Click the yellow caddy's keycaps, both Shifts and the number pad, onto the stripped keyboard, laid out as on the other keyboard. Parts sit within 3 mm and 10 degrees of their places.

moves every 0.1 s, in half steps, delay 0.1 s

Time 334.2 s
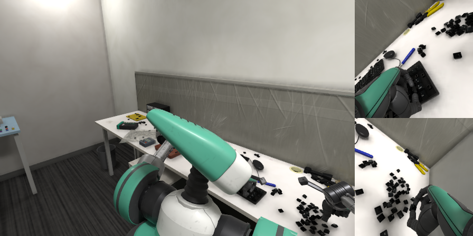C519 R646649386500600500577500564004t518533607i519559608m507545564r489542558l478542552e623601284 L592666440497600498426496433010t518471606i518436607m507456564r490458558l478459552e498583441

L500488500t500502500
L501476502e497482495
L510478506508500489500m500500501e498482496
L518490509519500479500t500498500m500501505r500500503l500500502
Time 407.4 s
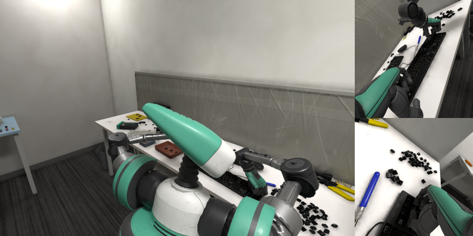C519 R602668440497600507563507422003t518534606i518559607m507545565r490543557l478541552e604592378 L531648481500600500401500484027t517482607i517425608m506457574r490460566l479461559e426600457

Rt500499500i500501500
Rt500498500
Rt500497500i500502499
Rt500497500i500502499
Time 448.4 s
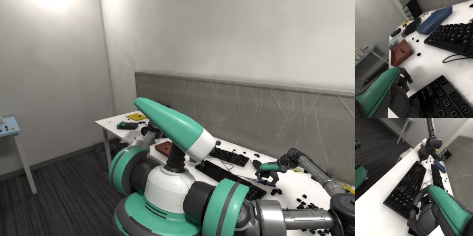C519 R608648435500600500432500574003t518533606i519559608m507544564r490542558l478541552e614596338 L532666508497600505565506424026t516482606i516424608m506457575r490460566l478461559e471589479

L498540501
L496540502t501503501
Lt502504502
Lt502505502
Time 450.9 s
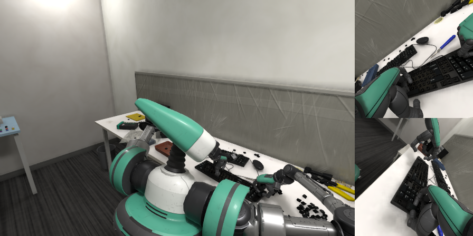C519 R605664434499600506437495578003t518533606i519559608m507544564r490542558l478541552e614602332 L560648462500600500443500418028t516483607i516424608m506457575r490460566l478461559e471576475

hold
L500502500
R499502498
hold
hold
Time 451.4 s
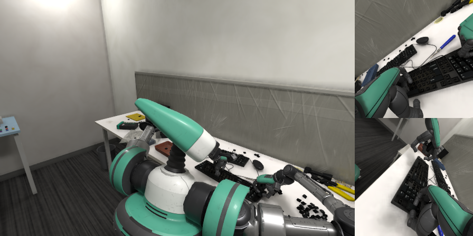C519 R605664434499600506437495578003t518533606i519559608m507544564r490542558l478541552e614602332 L560648462500600500443500418028t516483607i516424608m506457575r490460566l478461559e471577475

hold
R496502506499498498500
R496506513497496499500
R496510513e503492519 L498500501
R498512510e502492517
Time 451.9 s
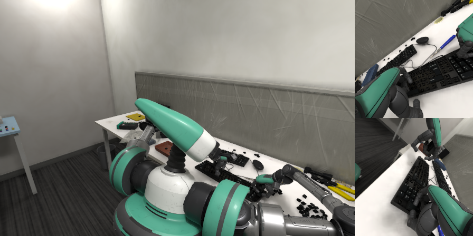C519 R604665435500600505436496577003t518533606i519559608m507544564r490542558l478541552e614602334 L560648462500600500443500418028t516483607i516424608m506457575r490460566l478461559e471577475

R500510504
R498510501
R500506500
R499504498
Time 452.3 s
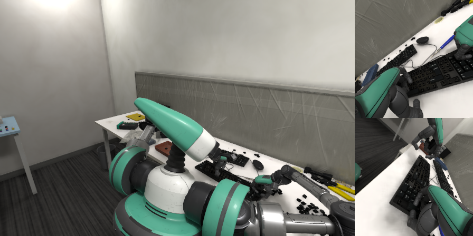C519 R604667436500600505436496577003t518533606i519559607m507544564r490542558l478541552e615601336 L560648462500600500443500418028t516483607i516424608m506457575r490460566l478461559e471576475

hold
hold
R502498499
R502494499
hold
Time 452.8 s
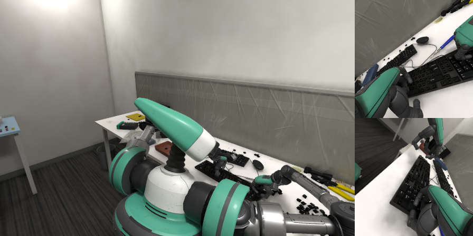C519 R604667436500600505436496577003t518533606i519559607m507544564r490542558l478541552e615601336 L560648462500600500443500418028t516483607i516424608m506457575r490460566l478461559e471576475

R499500498
R499504498
R500508500
hold
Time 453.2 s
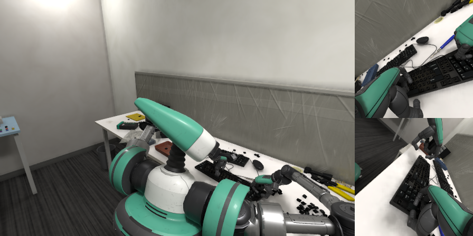C519 R604667436500600505436496577003t518533606i519559607m507544564r490542558l478541552e615601336 L560648462500600500443500418028t516483607i516424608m506457575r490460566l478461559e471576475

hold
hold
Rt500501500i500498500
Rt499500500i500499500
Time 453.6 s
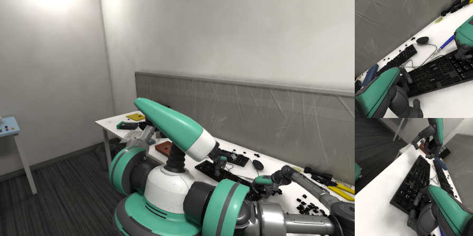C519 R604667436500600505436496577003t518533606i519559607m507544564r490542558l478541552e615601336 L560648462500600500443500418028t516483607i516424608m506457575r490460566l478461559e471576475

Rt500499500i500501500
Rt500498500i500502500
Rt501497500i500503500
Rt500497501i499504501
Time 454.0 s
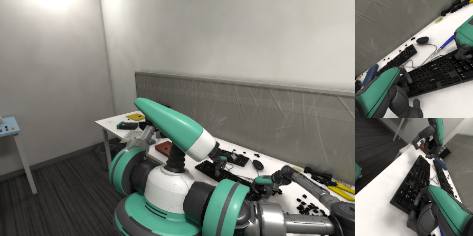C519 R604667436500600505436496577006t518531607i519559606m507544564r490542558l478541552e615601336 L560648462500600500443500418028t516483607i516424608m506457575r490460566l478461559e471576475

Rt500497500
Rt500500499i499504502
Ri499504502
Ri500504502
Ri500504502
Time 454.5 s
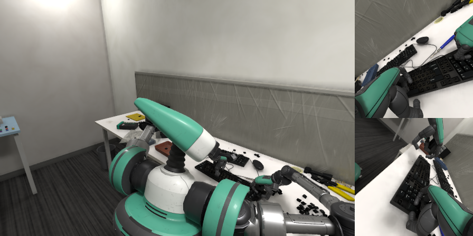C519 R604667436500600505436496577009t518529606i518561606m507544564r490542558l478541552e615601336 L560648462500600500443500418028t516483607i516424608m506457575r490460566l478461559e471576475

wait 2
R500490500i499503502
R498480501
R492480511505498509500m500500501r500500501l500500501
R487490518510498515500i500499500m500499505r500498503l501498503
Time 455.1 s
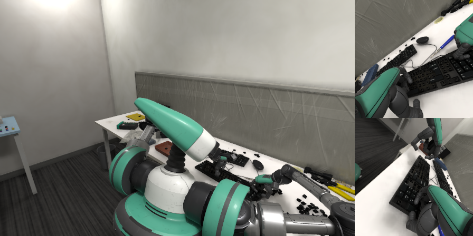C519 R604665436500600505436496577010t518530606i518565608m507544564r490542558l478541552e615601336 L560648462500600500443500418028t516483607i516424608m506457575r490460566l478461559e471576475

R488502515509500513500t499500500m500500506r500497504
R492510506m500500506r500497504l500499502
R493508504m500500505r500499503l500500502
R492506502m500499504l500500502
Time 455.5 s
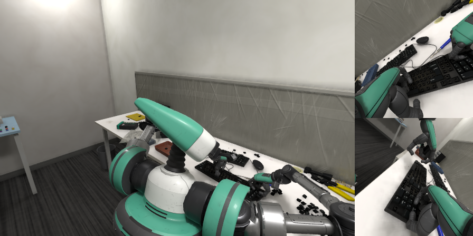C519 R602665439491599510437487576010t518530606i518565608m507544570r490539561l479539555e615602337 L560648462500600500443500418028t516483607i516424608m506457575r490460566l478461559e471576475

R489502501r500500502
R489502501r500500502l500500502
R489502501
R490500503t501499501r500501501l500500502
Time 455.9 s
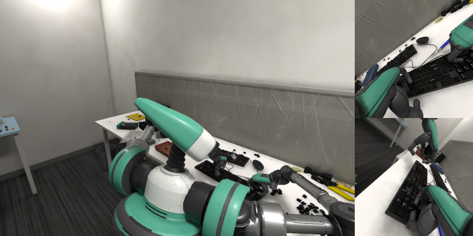C519 R600666440492599510436487576009t517530606i518565608m507543574r490539564l478539557e615602337 L560648462500600500443500418028t516483607i516424608m506457575r490460566l478461559e471576475

R490492503r500501501l501500501
R496486500
R513488491
R531494482
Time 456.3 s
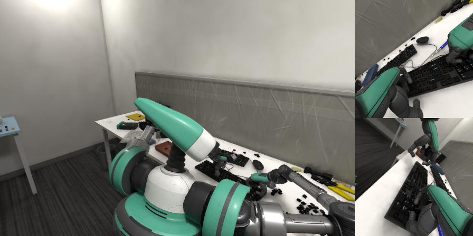C519 R598665440491599510436487576010t518529606i518565608m507543574r490540566l479539559e615602337 L560648462500600500443500418028t516483607i516424608m506457575r490460566l478461559e471576475

R535500480
R530500485
R518500491 L500500500
hold
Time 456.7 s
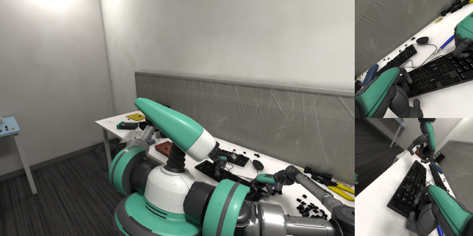C519 R604664437491599510437487576010t518529607i518565608m507543574r490540566l479539559e614603334 L560648462500600500443500418028t516483607i516424608m506457575r490460566l478461559e471576475

hold
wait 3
R498498501
hold
hold
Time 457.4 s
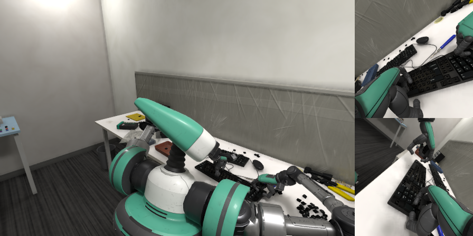C519 R605664436491599510437487576010t518529607i518565608m507543574r490540566l479539559e614603334 L560648462500600500443500418028t516483607i516424608m506457575r490460566l478461559e471576475

hold
R490498507
R480498514502500499500e502490513
R477500516
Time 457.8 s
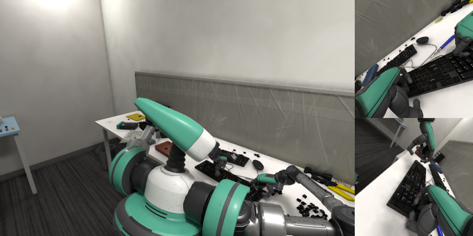C519 R604664437491599510436487576010t518529607i518565608m507543574r490540566l479539559e615603335 L560648462500600500443500418028t516483607i516424608m506457575r490460566l478461559e471576475

R480504514
R487506509501500502500
R494506505
R498504505
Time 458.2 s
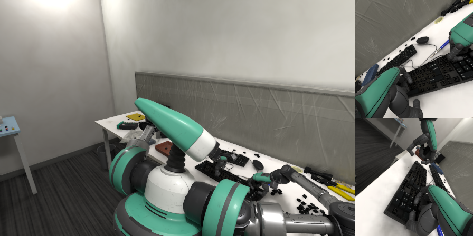C519 R600665440491599511436486576010t518529607i518565608m507543574r490540566l479539559e615602337 L560648462500600500443500418028t516483607i516424608m506457575r490460566l478461559e471577475

R497504504
R496502505
R495502503
R496502502
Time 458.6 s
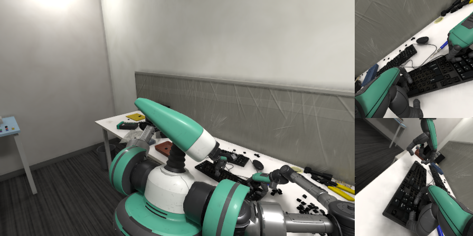C519 R600666441491599511437486576010t518529606i518565608m507543574r490540566l479539559e615602338 L560648462500600500443500418028t516483607i516424608m506457575r490460566l478461559e471577475

R498504501t499500500
R499504503
R499500503
R498490501
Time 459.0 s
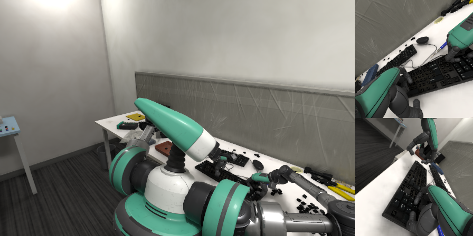C519 R599666442491599511437486576009t517530606i518565608m507543574r490540566l479539559e615602339 L560648462500600500443500418028t516483607i516424608m506457575r490460566l478461559e471577475

R501484497
R512486487
R525492478
R529498474
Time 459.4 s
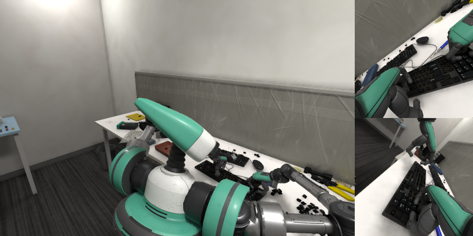C519 R601664440491599511437486576009t517529606i518565608m507543574r490540566l479539559e615602337 L560648462500600500443500418028t516483607i516424608m506457575r490460566l478461559e471577475

R524500477
R513500486
hold
hold
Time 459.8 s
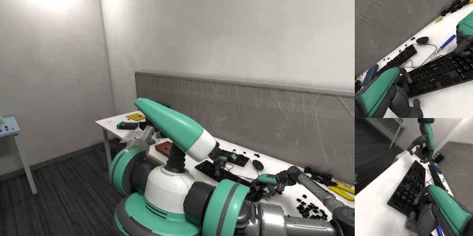C519 R605664436491599511437486576009t517529606i518565608m507543574r490540566l479539559e614603334 L560648462500600500443500418028t516483607i516424608m506457575r490460566l478461559e471577475

hold
R490500507
R482502514
R479504515
R481506512499500498500
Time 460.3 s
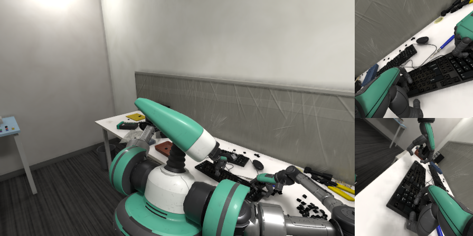C519 R603664438491599511437486576009t517529606i518565608m507543574r490540566l479539559e615603335 L560648462500600500443500418028t516483607i516424608m506457575r490460566l478461559e471577475

R489508505
R496512502
R500520500e501498506
R500528500
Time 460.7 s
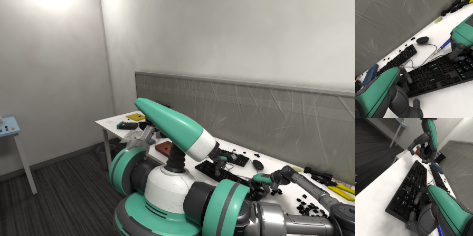C519 R601666439492599511436487576009t517529606i518565608m507543574r490540566l479539559e615603336 L560648462500600500443500418028t516483607i516424608m506457575r490460566l478461559e471577475

R502532499t501499501
R501538497
R501538497
Rt501496505
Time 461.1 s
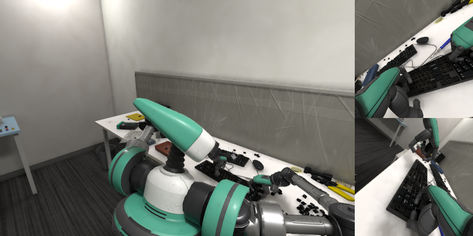C519 R601668439492599512437486576007t517532603i518564607m507543574r490540566l479539559e615603337 L560648461500600501443501418028t516483607i516424608m506457575r490460566l478461559e471577475

Rt501495506i499500501
Rt501494507
R499532498t501494508i499501502 L502500504
R499518498t501493508 L492500511
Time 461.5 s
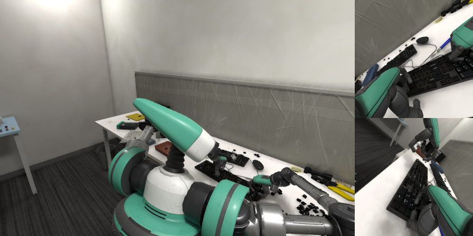C519 R601668439493599511437487576006t517532602i518564607m507543574r490540566l479539559e615603337 L560648461500600500443501418028t516483607i516424608m506457575r490460566l478461559e471577475

R499498498t501493508 L479500520
R496470500499506503500t501492508 L454500537
R495446503499516503500t501492506 L432498551
R493448504496540502500t500496502i500500499e493478472 L413496558e395508511
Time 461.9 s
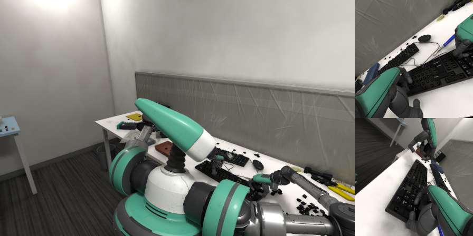C519 R601665440492599510438488577011t518528609i517565609m507543574r490540566l479539559e615602337 L555649466500600500443500418028t516483607i516424608m506457575r490460566l478461559e464578477

R491464505494564501500t499503496e492476471 L408498561e386510505
R490478507494574501500e493478477 L409500560e386518497
R489482510494572501500t500504496 L414500560e390528491
R490484512492572502500t500502498e500490504 L417500558e393532485
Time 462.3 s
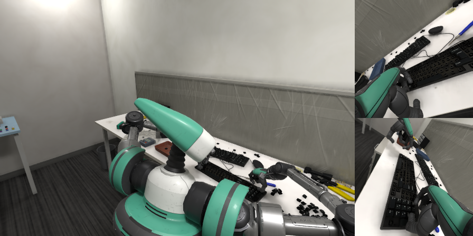C519 R600657441496600508472491596012t517527608i517565608m507543574r490540566l479539559e613598331 L536648478501600501443501418028t516483607i516424608m506457575r490460566l478461559e441580479

R490482512492576502500e504500521 L422500553e401532479
R490482512494580501500 L432500546500502500500e420534476
R491484513493582499500 L450500534e443528480
R491486513491586500500 L469500523e469518487
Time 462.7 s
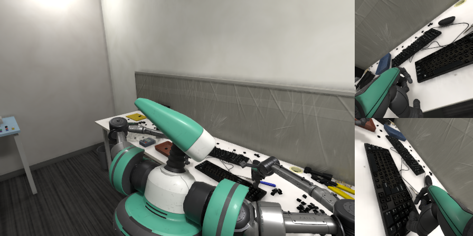C519 R598654443499600504526496597010t517529606i517565608m507543574r490540566l479539559e614596335 L520648490501600500443501418028t516483607i516424608m506457575r490460566l478461559e420588475

R491488513494588501500 Le488504495
R491488513496588502500 L497500504
R490488512498586501500 L500500500
R488494511498586501500
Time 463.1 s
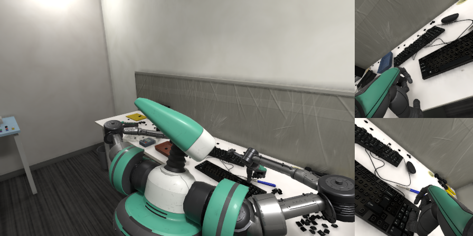C519 R596650445500600501577500563010t517529606i517565608m507543574r490540566l479539559e614589352 L516648493500600500443500418028t516483607i516424608m506457575r490460566l478461559e416590473

R488496513498586501500e470472599 Le500500500
R488496513498588501500e463474595
R489494510498588501500e462486589
R489496510498582501500e460482575 Le500500500
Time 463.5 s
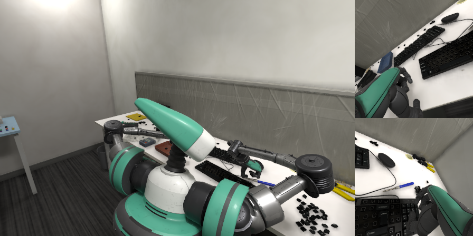C519 R594649448500600501600500506010t517529606i517565608m507543574r490540566l479539559e608584372 L515649493500600500443500418028t516483607i516424608m506457575r490460566l478461559e416590473

R491496509498566501500e459474557
R494496505500546500500e467474537
R496498502500524500500e482486518
hold
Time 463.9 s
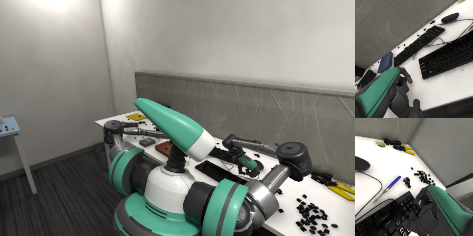C519 R592649450501600500591499458010t517529606i517565608m507543574r490540566l479539559e601580384 L515649493500600500443500418028t516483607i516424608m506457575r490460566l478461559e416590473

hold
hold
R500500500
L499498498
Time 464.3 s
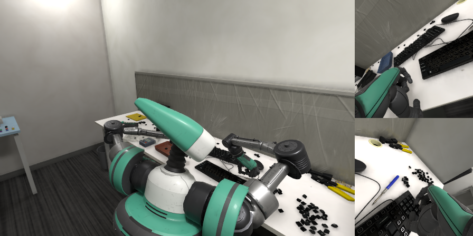C519 R592648450501600500589499455010t517529606i517565608m507543574r490540566l479539559e600579385 L516649493500600500443500418028t516483607i516424608m506457575r490460566l478461559e416590473

hold
L499498498
L500498500
L500498500
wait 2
B500502500
B501506500
